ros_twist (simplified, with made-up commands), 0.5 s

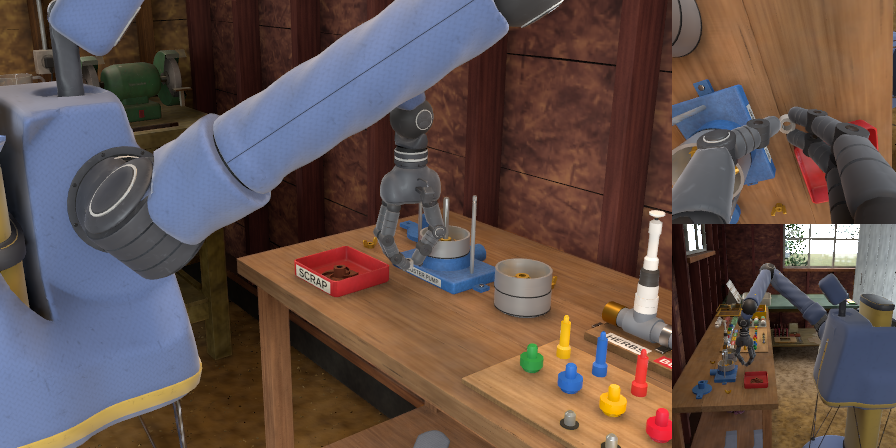R 594 -159 73, 1 0 -100, -94 34 0, 8, tips 0 -16 176, 15 15 178, -15 15 177. Base. Camera -262 -1198 594, 53 79 -32, 83 -56 -2

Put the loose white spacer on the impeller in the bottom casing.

twist: {linear: {x: 0.117, y: 0.029, z: 0.199}, angular: {x: 0.00, y: 0.00, z: 0.00}}
gripper: {position: 0.000}
thumb: {thumb_x: 0.000, thumb_y: 0.000, thumb_z: 0.000}
index: {index_x: 0.000, index_y: 0.000, index_z: 0.000}
middle: {middle_x: 0.000, middle_y: 0.000, middle_z: 0.000}
cmd_vel: {linear: {x: 0.000, y: 0.000}, angular: {z: 0.000}}
